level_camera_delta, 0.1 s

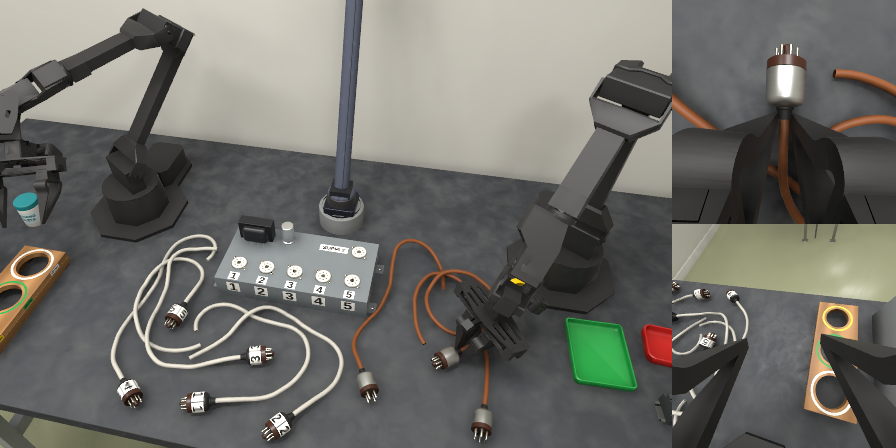R -546 613 628, 10 72 -69, -100 7 -7, 66. L 222 799 480, -33 94 -10, -43 -6 90, 9. Camera 816, 0 71 71, 100 1 0

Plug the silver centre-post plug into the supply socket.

R502500498500496502500 L499497500500500500496
